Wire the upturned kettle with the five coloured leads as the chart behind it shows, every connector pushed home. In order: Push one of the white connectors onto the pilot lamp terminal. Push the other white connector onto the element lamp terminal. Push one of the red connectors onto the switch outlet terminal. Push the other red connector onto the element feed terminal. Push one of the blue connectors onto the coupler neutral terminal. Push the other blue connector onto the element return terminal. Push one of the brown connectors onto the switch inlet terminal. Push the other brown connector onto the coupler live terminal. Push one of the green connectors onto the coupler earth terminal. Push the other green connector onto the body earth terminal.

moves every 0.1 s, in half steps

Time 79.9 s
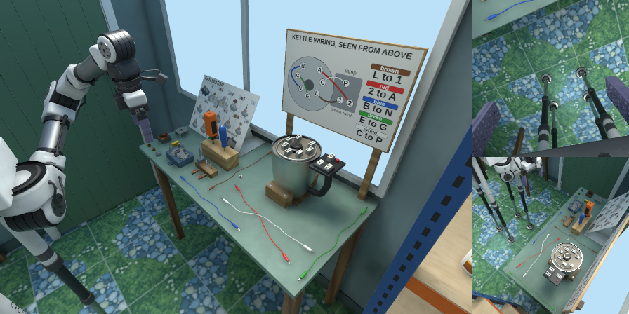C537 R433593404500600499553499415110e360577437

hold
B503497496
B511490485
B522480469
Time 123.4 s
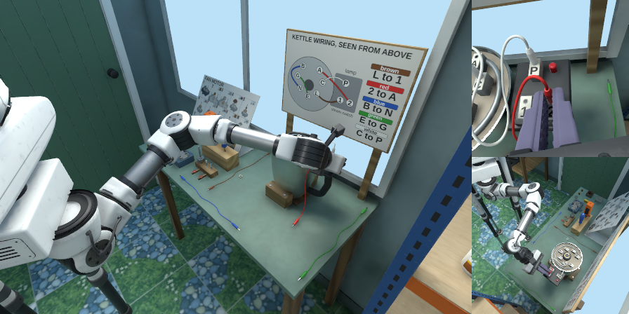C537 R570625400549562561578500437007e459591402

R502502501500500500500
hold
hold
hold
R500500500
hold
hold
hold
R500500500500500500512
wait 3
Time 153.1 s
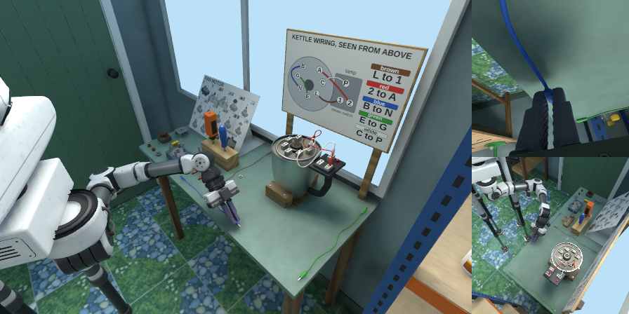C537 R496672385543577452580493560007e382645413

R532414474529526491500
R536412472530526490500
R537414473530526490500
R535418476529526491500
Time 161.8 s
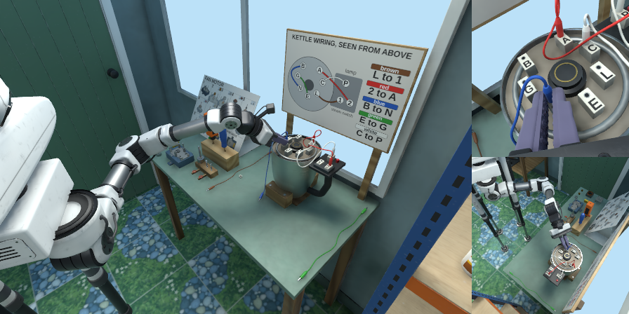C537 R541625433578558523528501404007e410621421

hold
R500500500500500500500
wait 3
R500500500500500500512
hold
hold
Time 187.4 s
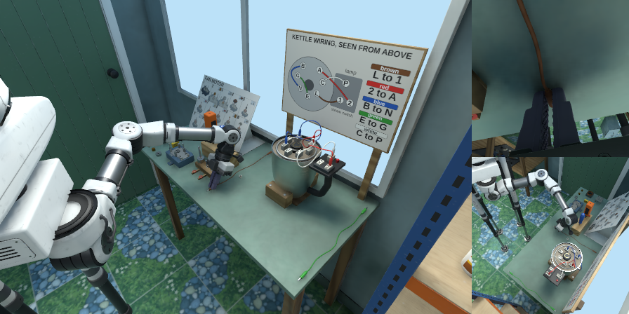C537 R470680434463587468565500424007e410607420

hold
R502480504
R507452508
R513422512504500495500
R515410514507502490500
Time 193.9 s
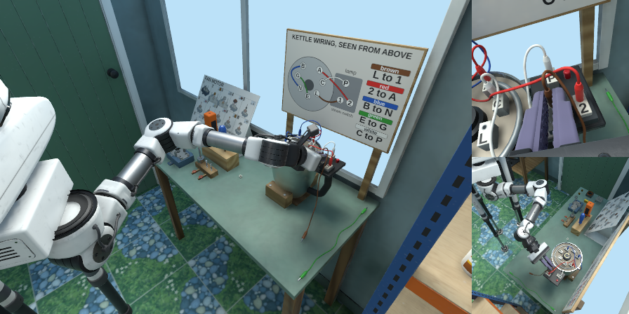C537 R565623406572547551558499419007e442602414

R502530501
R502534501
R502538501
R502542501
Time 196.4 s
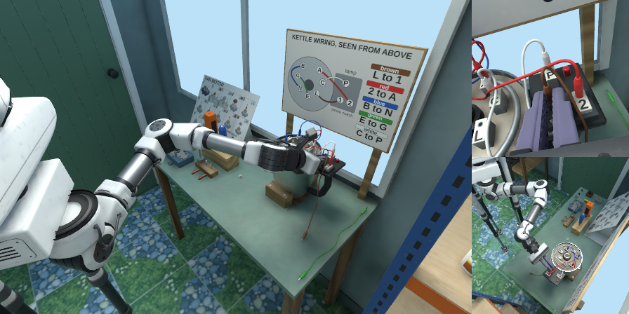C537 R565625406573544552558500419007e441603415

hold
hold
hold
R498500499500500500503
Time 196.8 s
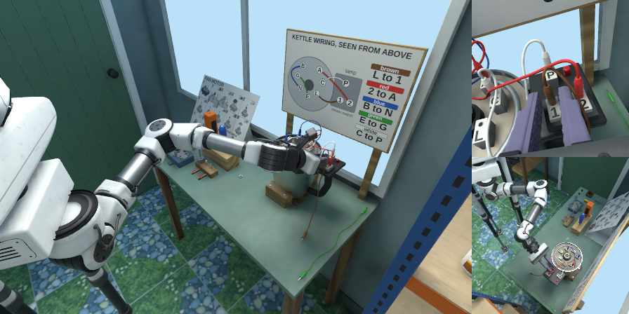C537 R565625406573545552558500419019e441603415

R489488492
R476472482499500502500
R460456473490500507500
R451450466480498517500
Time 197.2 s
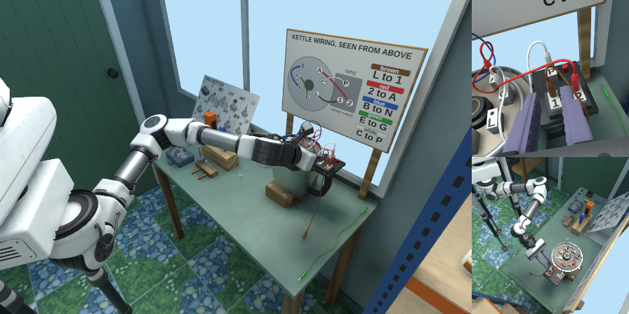C537 R560619402571549550559498419022e439600415

R452456464473498523500
R457468463471498526500
R465486469470498527500
R473500473470496527500
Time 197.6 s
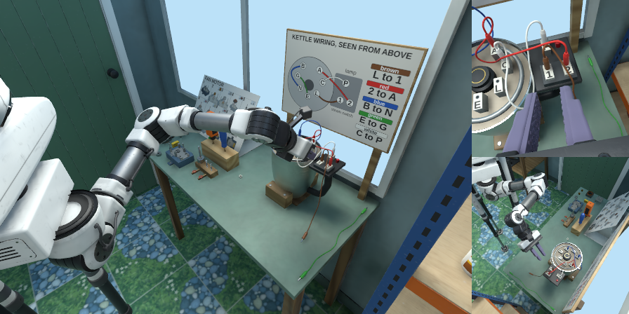C537 R552613396561568541560493421022e438592413

R483520475470496527500
R489536474470498527500e531518495
R493550475471498526500
R496562475471496526500
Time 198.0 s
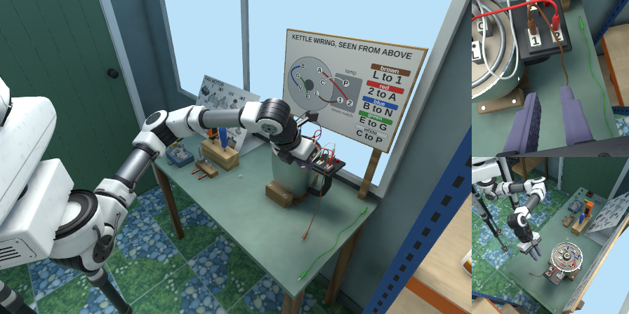C537 R549621390544586524564488424022e443595412

R501576476471496526500
R503588475470498527500
R506598475470498527500
R507604473471496526500
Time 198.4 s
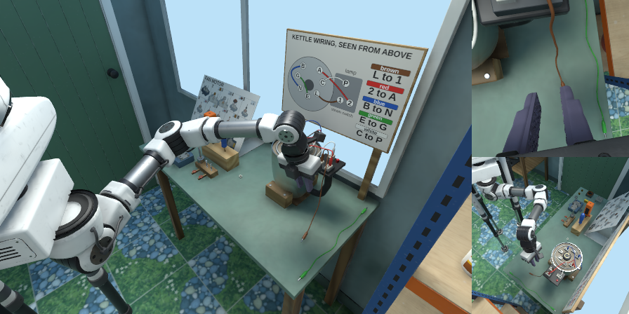C537 R550639385526596505569485429022e451603411

R509604474472496524500
R509598477473498523500
R509586482476498519500
R506574485478498519500
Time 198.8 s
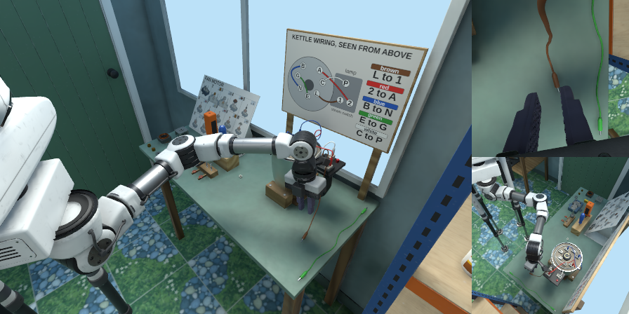C537 R551658380511599487573483433022e458615409

R504558488484498515500
R503542490487498510500
R502522494
R501508498496500502500
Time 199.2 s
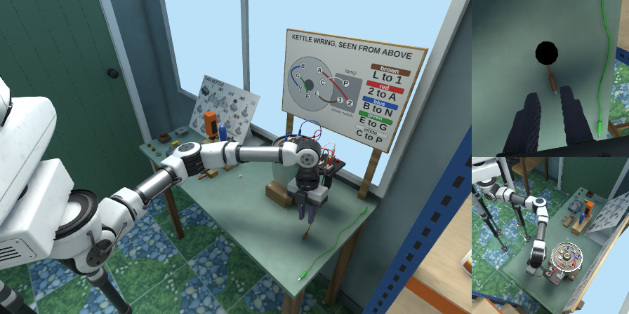C537 R552666378505598480574483435022e461621407

hold
hold
R500506483504498505500
R499512464505496514500
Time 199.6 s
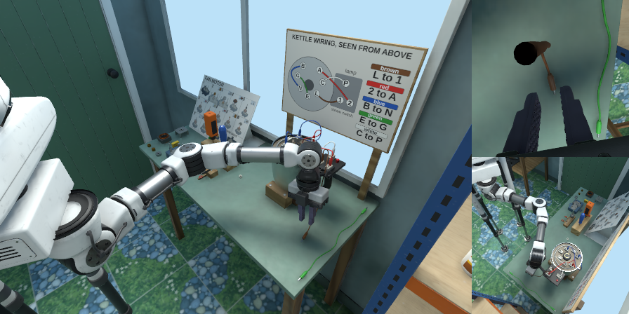C537 R552667376502598480575485436022e462621406

R487522448509496522500
R473528445510494527500
R473522453510492530500
R484514468509492532500
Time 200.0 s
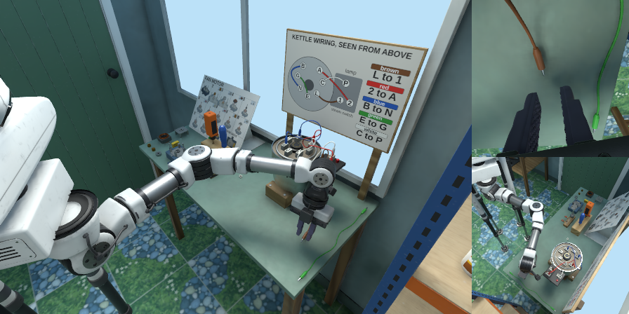C537 R548671366484598486579504439022e469620401

R505500494511492533500e554470448
R522490514509492532500e568458431
R536482529510494527500e570460420
R538486533508494523500e567476413
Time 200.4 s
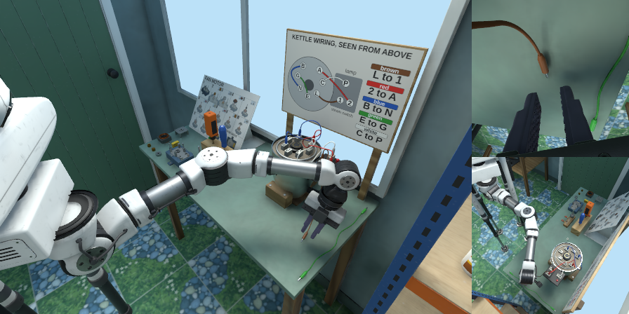C537 R552669370464593492579525444022e482613388

R527496530507496518500e556490425
R515506524505496514500e537506443
Re519504472
R502504504
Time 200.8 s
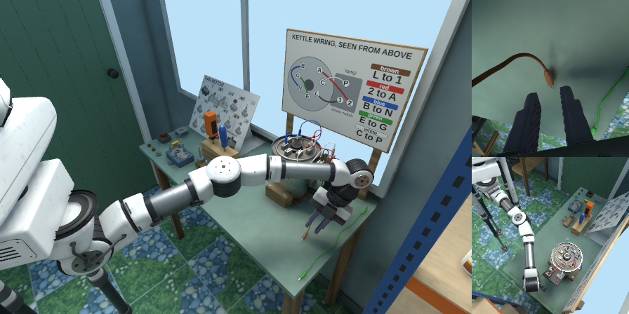C537 R555670373457590493578533446022e490613376

hold
hold
R494514501507504498500
R487526500512506494500
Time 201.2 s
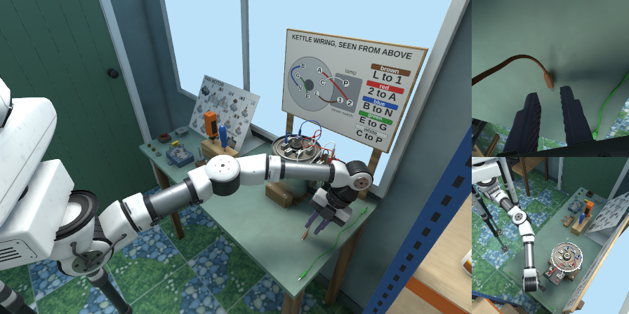C537 R555672373458591496577534446022e489612376

R483536500510506493500
R484536501506504495500
R488532503
R492522504
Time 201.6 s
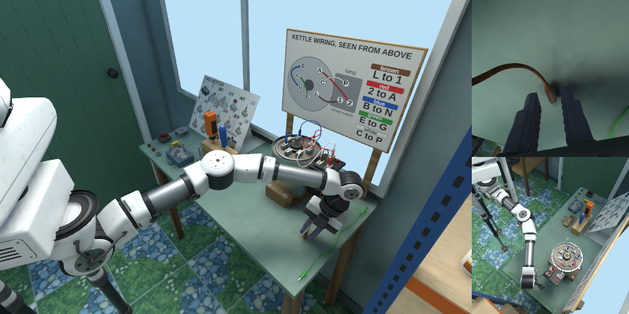C537 R552678374461592501577534446022e485613383

R498512503
hold
hold
R500500500500500500478
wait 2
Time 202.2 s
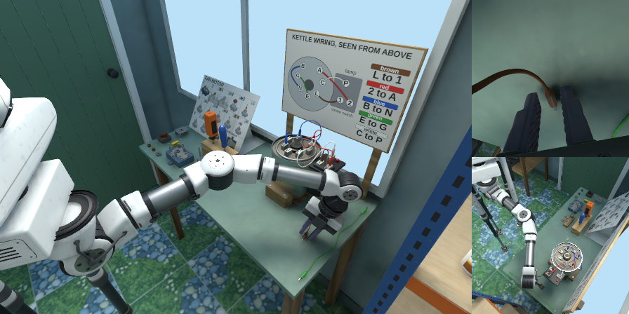C537 R551679374461592501577534446022e485613383

hold
hold
hold
hold
hold
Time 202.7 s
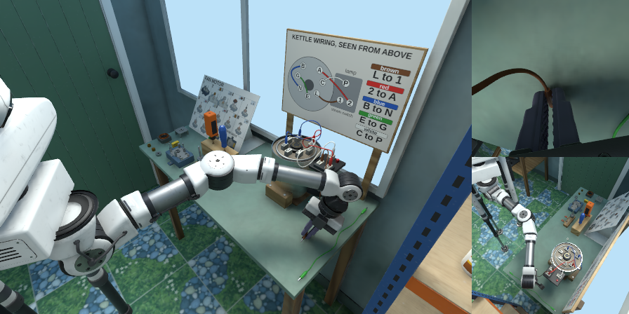C537 R551679374461592501577534446007e485613383

R503480500505502494500
R502458501510506487500
R500434510514508478500
R497424518517510473500
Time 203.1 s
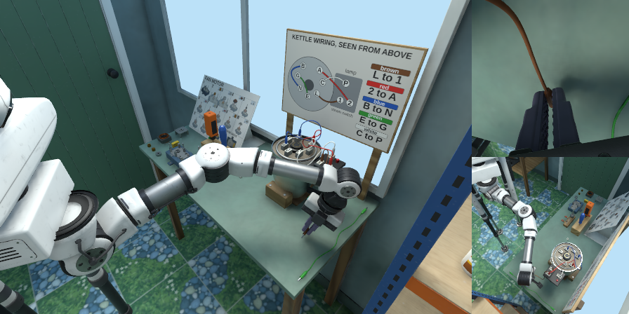C537 R552672375469595508578530445007e482607387

R493414527521510471500
R491408533521512471500
R490402540520512470500
R489402544520512470500e435436531
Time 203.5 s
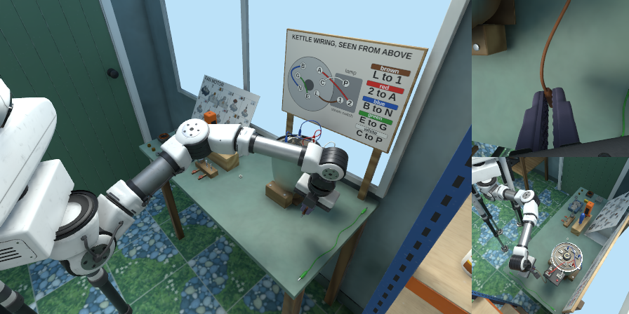C537 R550653381491597523579522442007e469592394

R491400548521512471500e435460534
R492400551521512471500e439470532
R494400555521510471500e438484534
R494400555521510471500e442496534
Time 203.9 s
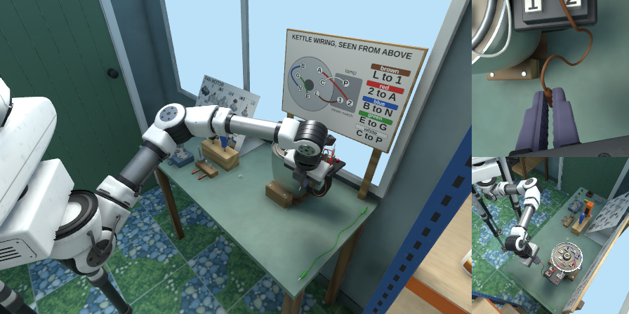C537 R549633392513592537577514438007e456584401

R497404558521512471500e443502533
R498408560521512471500e447506531
R499414562521512471500e449512529
R503424560521512468500e448510526
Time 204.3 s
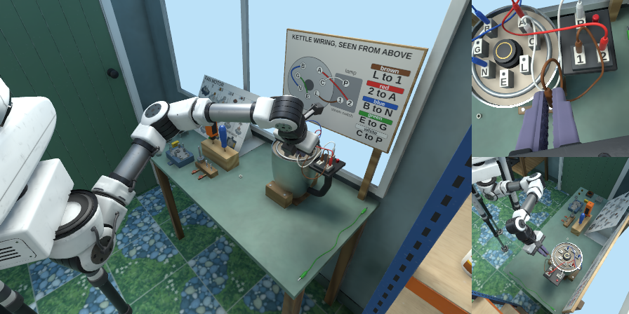C537 R548613404535581548574507433007e445586407

R506442559521512468500
R507458558523512469500
R509488554521510471500
R513516547521510471500
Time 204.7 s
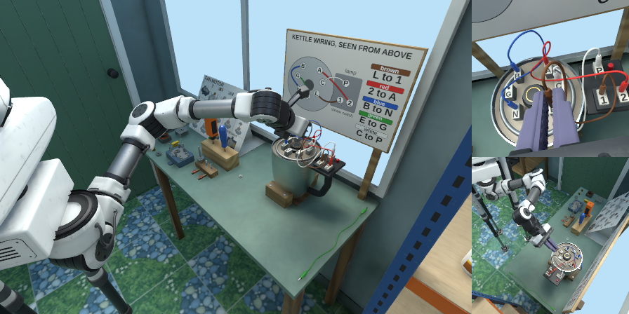C537 R549605415555563555570503428007e434588412

R512542534516510475500
R511552523512508481500
R508552513507504490500
R505546506504502495500
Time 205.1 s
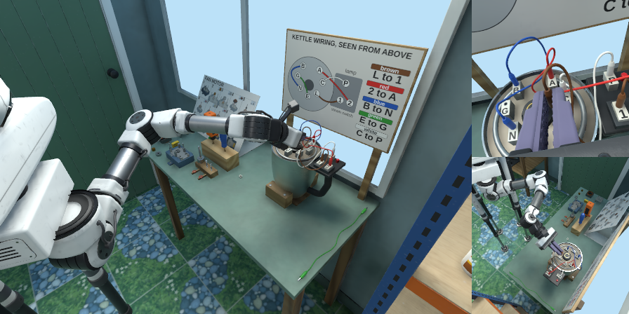C537 R552614421565549557566500425007e428596417

R503528502
hold
hold
hold
R500502500
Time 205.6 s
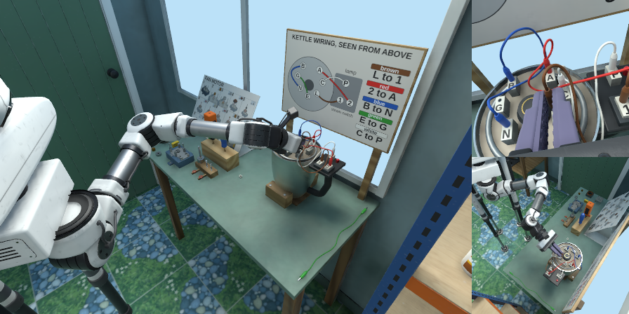C537 R552617421566549557566500424007e428598417

R500506500501500498500e500512503
R498510499504500498500
R498510499
R500510500
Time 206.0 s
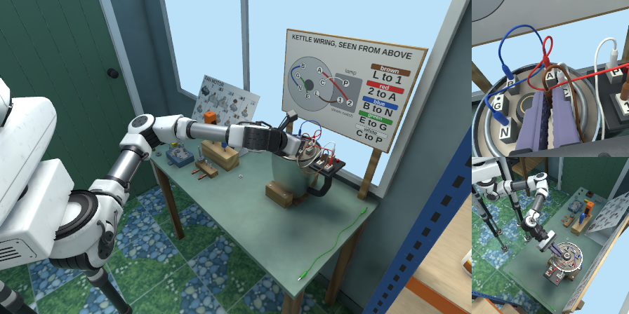C537 R552619421566547558566500424007e428600418

R502508501
R501508498
R500508500
R500510500
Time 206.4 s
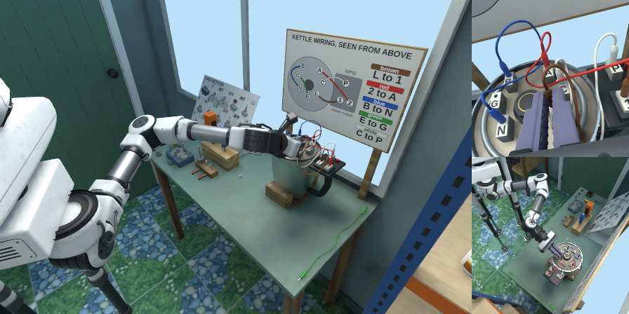C537 R552621421566547558566501424007e428601418

R500510500
R500512500
R500516500500500500500
R500520500
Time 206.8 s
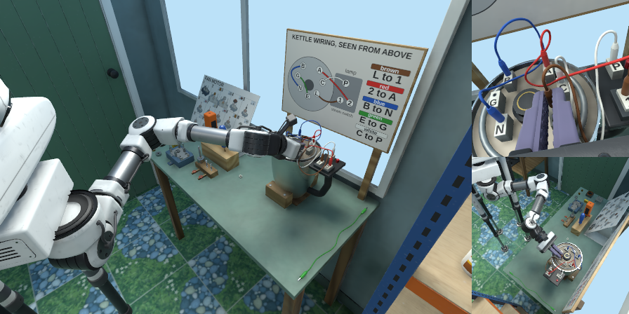C537 R552622421567546558566500424007e428602418

R500524500
R502526501
R502526501
R502530501
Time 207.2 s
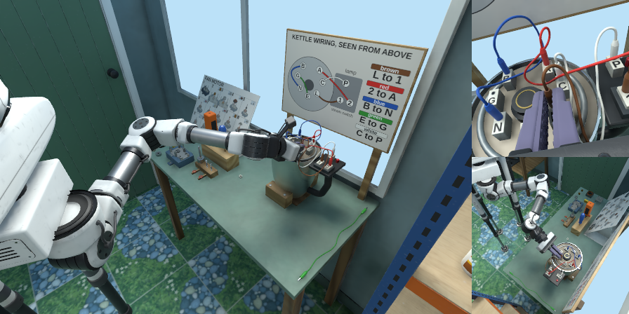C537 R552623421568544559565501424007e428603418

R502534501
R500540503
R500544503
R502548504
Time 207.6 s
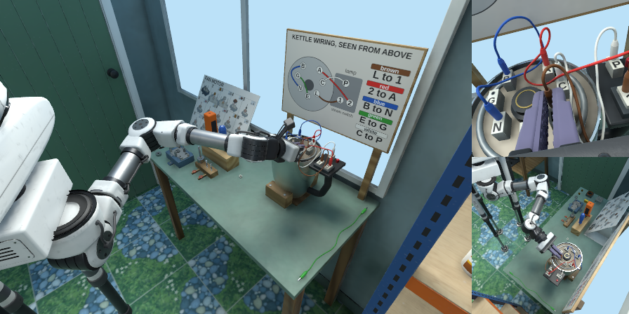C537 R552623421569542559565500424007e428604418

R503552502
R503506502499500502500
R503504502499500502500
R503504502
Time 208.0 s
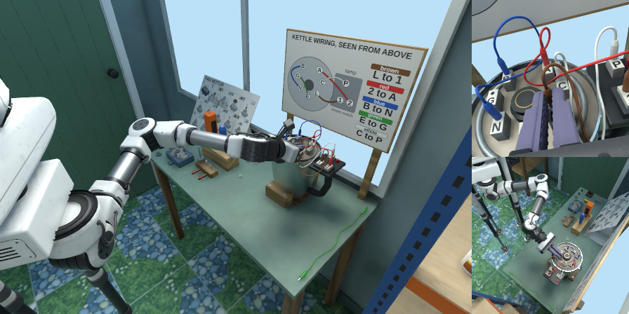C537 R552623421569541560565500424007e427603418

hold
hold
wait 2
R502508501
R502514501
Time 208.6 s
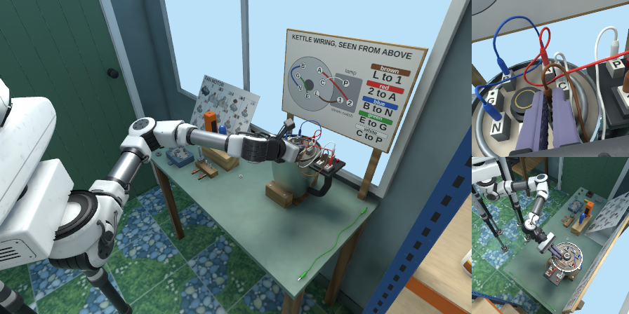C537 R552623421569541560565500424007e427603418

R502518501
R502524501
R503528502
R503534502
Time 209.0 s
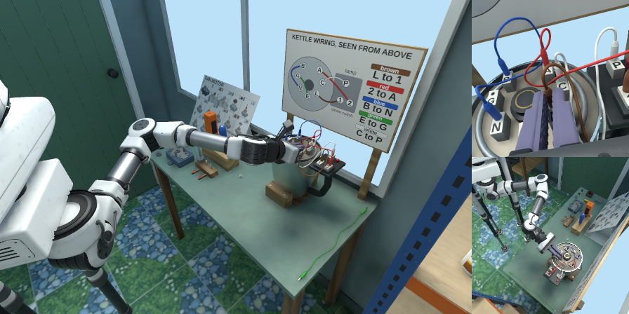C537 R552623421570539560565500424007e427604419

R503538502
R503544502
R503548502
R503552502
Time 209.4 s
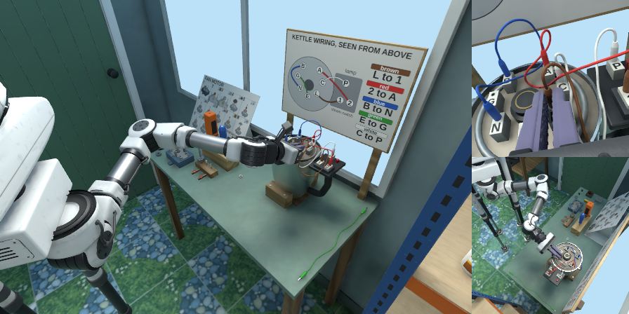C537 R552623421570536561565500424007e427605419

R503558502
R503560502
R502558501
R505506504499500502500
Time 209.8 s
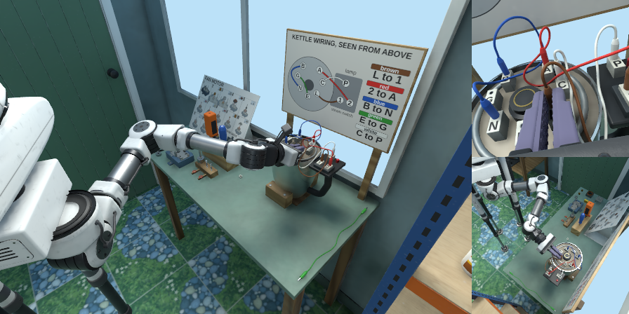C537 R552625421571535561565500424007e427606419

hold
hold
hold
hold
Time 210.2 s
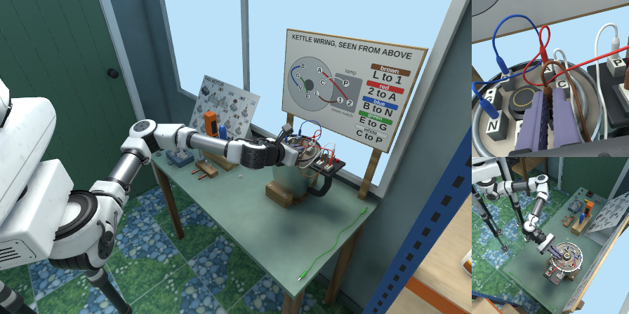C537 R552625421570536561565500424007e427605419

hold
R502502501
hold
hold
hold
R500500500
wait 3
R500500500500500500512
hold
hold
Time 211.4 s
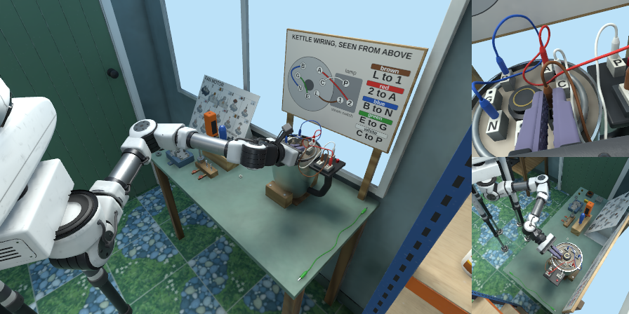C537 R552625421570536561565500424015e427605419

hold
hold
R490492490499500502503
R475480477
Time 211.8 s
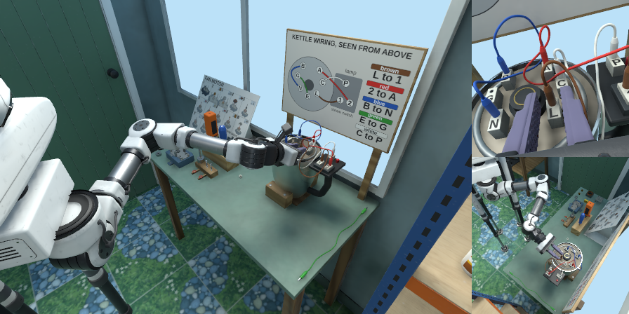C537 R551624420570537561565500424022e426605419

R459462462494500508500
R446450452486500515500
R445450449481500523500
R451458451474500528500
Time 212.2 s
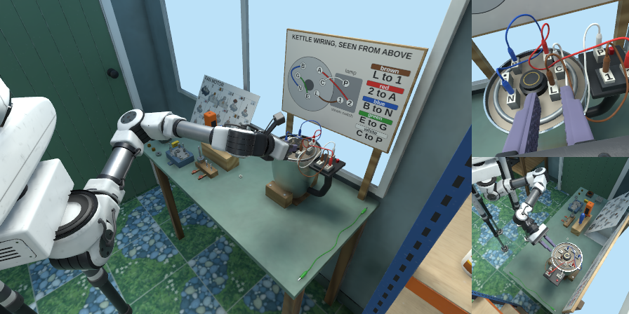C537 R540614410565550556565500424022e422596417

R468472456472500531500
R481484461472500531500e527474487
R495500466473500530500
R504514468472498531500
